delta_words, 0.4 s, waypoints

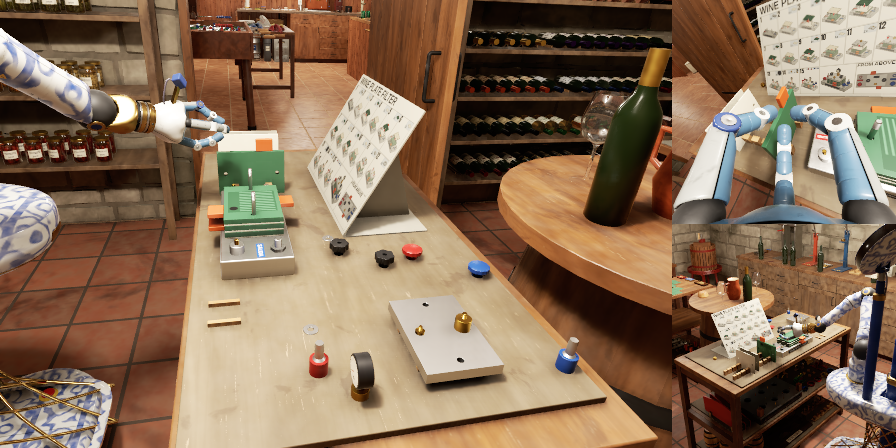R -243 285 1007, 76 27 59, 26 71 -66, 17, tips 0 -17 147, 14 9 146, -14 8 146. Base. Camera 479, 2 45 89, 100 -4 0

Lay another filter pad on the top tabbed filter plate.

R left 13 down 1 away 110 tipnear 27 ccw 5 tipleft 12 open 1i500500500m500500500 B500500500
